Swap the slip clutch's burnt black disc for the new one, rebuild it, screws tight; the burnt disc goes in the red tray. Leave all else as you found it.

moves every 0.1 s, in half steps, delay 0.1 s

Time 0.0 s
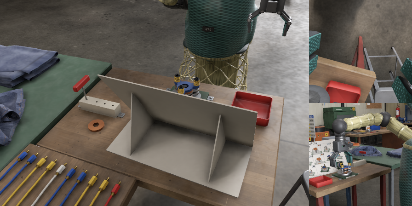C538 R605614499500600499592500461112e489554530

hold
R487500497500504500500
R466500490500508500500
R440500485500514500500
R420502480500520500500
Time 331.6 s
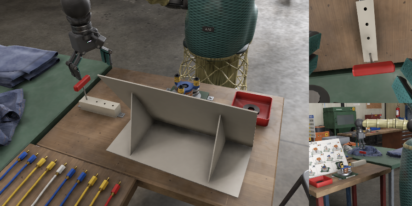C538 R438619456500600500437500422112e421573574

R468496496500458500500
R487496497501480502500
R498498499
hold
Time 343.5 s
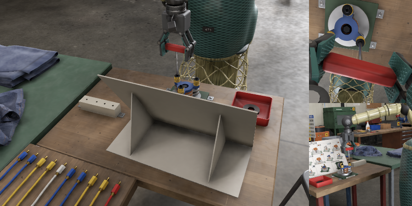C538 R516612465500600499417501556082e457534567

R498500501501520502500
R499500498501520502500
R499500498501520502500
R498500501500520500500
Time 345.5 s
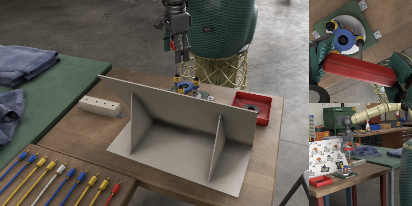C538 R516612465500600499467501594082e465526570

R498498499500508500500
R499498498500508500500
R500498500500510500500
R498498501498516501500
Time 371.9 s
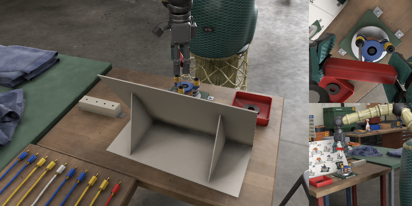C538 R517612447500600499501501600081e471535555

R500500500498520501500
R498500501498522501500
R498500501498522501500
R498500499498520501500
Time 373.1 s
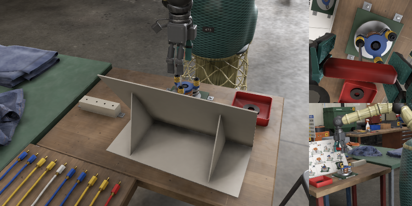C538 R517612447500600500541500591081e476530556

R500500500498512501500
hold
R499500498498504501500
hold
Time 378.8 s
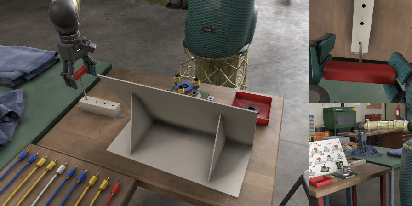C538 R430626456500600499442499418082e421573575

hold
R500502500
R500504500
hold
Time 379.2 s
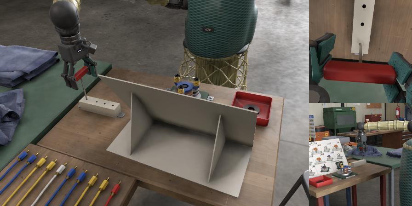C538 R430627456500600499442500418082e421573576

R500502500
R502502499
R502502501
hold
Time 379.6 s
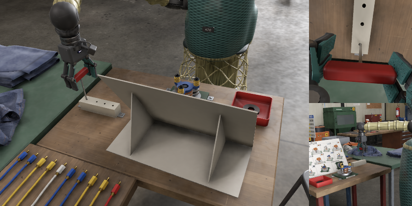C538 R430628456500600499443500418082e421573576

hold
hold
R502516499
R500532500
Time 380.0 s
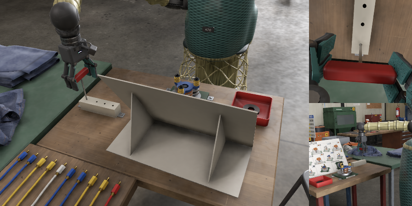C538 R430631456500600499443500418082e420574576

R500538500
R500532500
R502518499
R502506499500500500520
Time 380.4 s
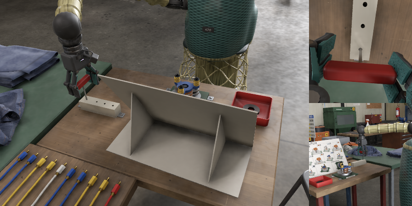C538 R430636456500600499443500418082e419577575

hold
hold
hold
hold
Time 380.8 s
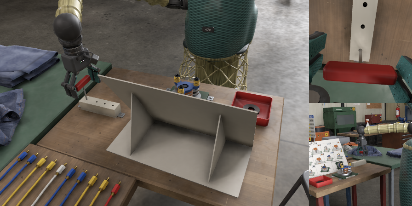C538 R430637456500600500443500418102e419577575

hold
hold
hold
R500478500
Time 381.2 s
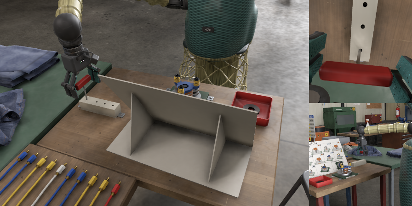C538 R430636456500600500443500418102e419577575

R500458500
R502438501
R502430501
R502440499
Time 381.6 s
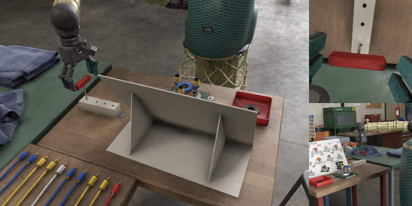C538 R430625456500600499442500418102e421572576

R502458499
R501478498
hold
hold
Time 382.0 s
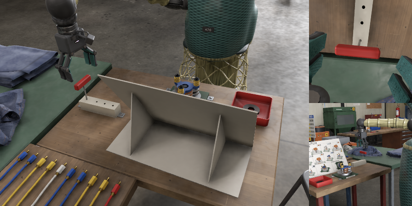C538 R430619456500600499443500418102e422570575

R501500502
hold
hold
hold
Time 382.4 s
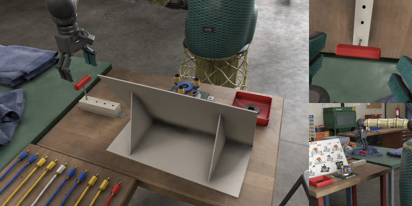C538 R430619456500600499443500418102e422570576

hold
hold
hold
hold
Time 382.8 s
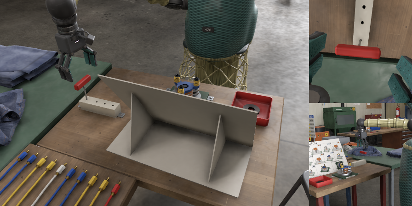C538 R430619456500600500443500418102e422570576

hold
hold
hold
hold
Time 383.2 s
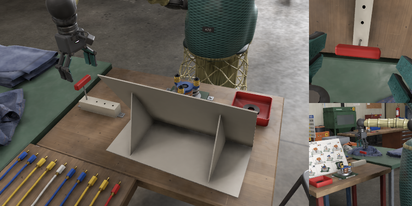C538 R430619456500600500443500418102e422570576

done
